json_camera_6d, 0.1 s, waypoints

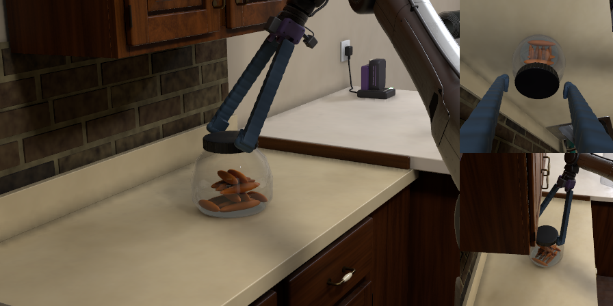R 0 -41 1831, -48 88 2, 36 22 -91, 164. Camera 1507, -3 -97 -25
{"arm": {"position": [0.000, -0.041, 1.831], "rotation": [0.802, 0.426, 0.418, 0.359, 0.216, -0.908], "gripper": 0.164}}

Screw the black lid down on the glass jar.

{"arm": {"position": [-0.003, -0.039, 1.828], "rotation": [0.802, 0.427, 0.418, 0.358, 0.216, -0.908], "gripper": 0.122}}
